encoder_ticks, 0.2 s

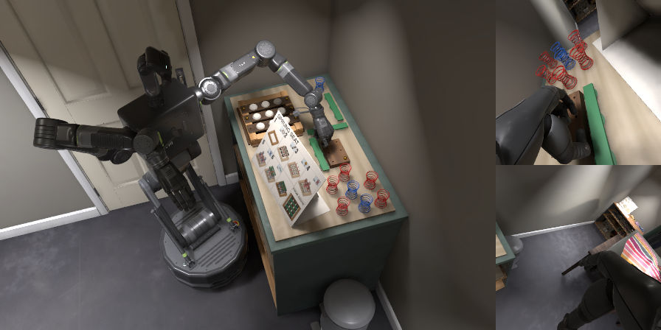R joints -10 145 39 114 -63 58 -124, 398 -175 463, 0 0 -100, 100 0 0, 96, tips 15 -12 123, 21 106 124, 4 106 125, -13 107 122, -28 104 102. L joints 51 95 -79 88 121 -31 -40, 367 563 85, -1 -1 -100, -97 25 0, 15, tips 17 -26 106, 17 -69 108, 6 -43 74, -10 -41 66, -21 -39 59. Torso joints 370. Base. Camera 1188 -463 1607, -50 36 -79, 66 75 -8
1938,3703,2490,3345,1329,2711,634,96,15,-12,123,21,106,124,4,106,125,-13,107,122,-28,104,102,2632,3127,1152,3054,3424,1698,1588,15,17,-26,106,17,-69,108,6,-43,74,-10,-41,66,-21,-39,59,370,0,0,2048

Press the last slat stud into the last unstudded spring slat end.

1938,3703,2490,3345,1330,2711,634,96,15,-12,123,21,106,124,4,106,125,-13,107,122,-28,104,102,2647,3019,1206,2935,3267,1672,1771,16,17,-25,106,17,-69,108,7,-43,74,-10,-41,66,-21,-39,59,370,0,0,2048
